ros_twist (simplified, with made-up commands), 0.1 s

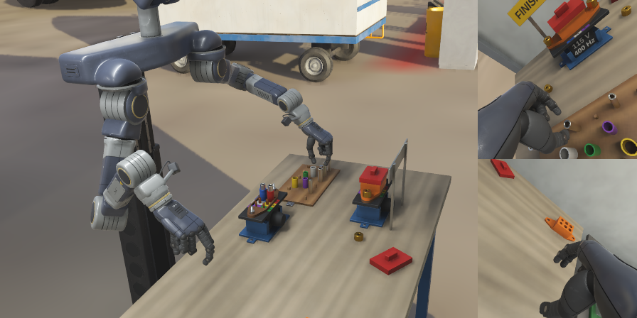R 383 -392 1007, 0 0 -100, 100 1 0, 69, tips 15 5 125, 24 88 126, 6 89 126, -10 40 66, -21 39 60. L 423 344 938, 0 0 -100, -100 -1 0, 15, tips 15 -25 124, 15 -68 126, 6 -43 74, -10 -40 66, -22 -39 60. Base. Camera 992 -1176 1668, -47 79 -40, 87 48 -7

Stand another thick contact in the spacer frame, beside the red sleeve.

right_twist: {linear: {x: 0.000, y: 0.000, z: 0.000}, angular: {x: 0.00, y: 0.00, z: 0.00}}
right_gripper: {position: 0.069}
right_thumb: {thumb_x: 0.000, thumb_y: 0.000, thumb_z: 0.000}
right_index: {index_x: 0.000, index_y: 0.000, index_z: 0.000}
right_middle: {middle_x: 0.000, middle_y: 0.000, middle_z: 0.000}
right_ring: {ring_x: 0.000, ring_y: 0.000, ring_z: 0.000}
right_little: {little_x: 0.000, little_y: 0.000, little_z: 0.000}
left_twist: {linear: {x: -0.001, y: -0.001, z: -0.006}, angular: {x: 0.00, y: 0.00, z: 0.00}}
left_gripper: {position: 0.015}
left_thumb: {thumb_x: 0.000, thumb_y: 0.000, thumb_z: 0.000}
left_index: {index_x: 0.000, index_y: 0.000, index_z: 0.000}
left_middle: {middle_x: 0.000, middle_y: 0.000, middle_z: 0.000}
left_ring: {ring_x: 0.000, ring_y: 0.000, ring_z: 0.000}
left_little: {little_x: 0.000, little_y: 0.000, little_z: 0.000}
cmd_vel: {linear: {x: 0.000, y: 0.000}, angular: {z: 0.00}}
